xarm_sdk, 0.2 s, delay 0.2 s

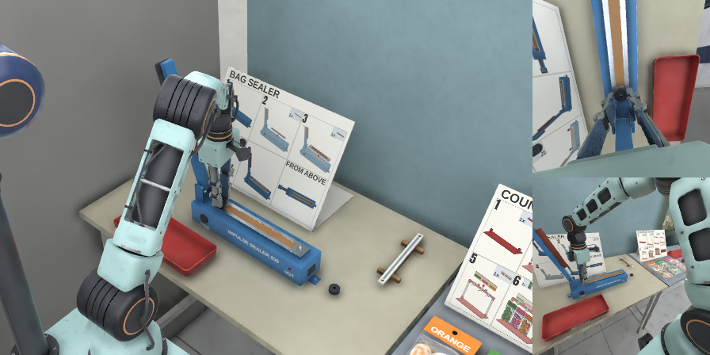R 505 174 100, -1 -1 -100, -99 -14 1, 24. Base. Camera -425 -657 1143, 63 47 -62, 61 -80 1
arm.set_servo_cartesian([505.3, 174.2, 99.9, 179.3, -0.3, -81.7])
arm.set_gripper_position(148)
base.move(0.0, 0.0, 0.0)

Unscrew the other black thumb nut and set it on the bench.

arm.set_servo_cartesian([511.4, 172.0, 101.9, 179.9, 0.1, -30.0])
arm.set_gripper_position(92)
base.move(0.1, -0.1, 0.0)
